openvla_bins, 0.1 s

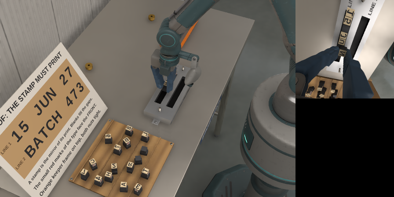R 73 -40 1445, 1 66 75, 91 31 -28, 17. Base. Camera 1129, 0 -66 -76

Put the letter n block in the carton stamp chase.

127 128 129 128 128 128 35 128 128 128
